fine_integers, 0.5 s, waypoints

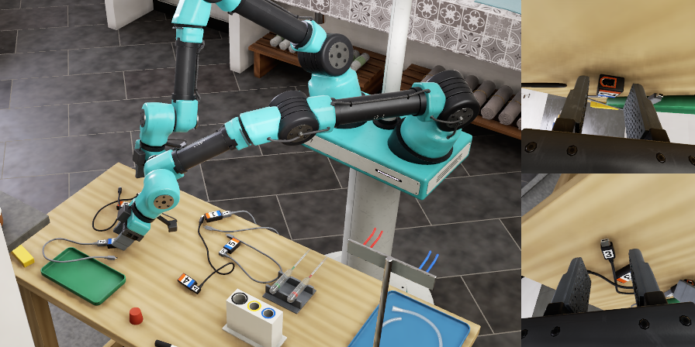R 631 -375 56, 24 -7 -97, 25 97 0, 45. L 824 -276 25, 43 -44 -78, 71 70 0, 41. Camera 1722 921 1362, -61 -50 -61, -63 77 0
63105,-37519,5629,3627,28675,-515,4480,82377,-27630,2539,9651,23103,-3418,4106

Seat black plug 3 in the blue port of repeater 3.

63074,-37602,5366,3684,28631,-483,3080,82284,-27558,2889,9670,23101,-3417,4106
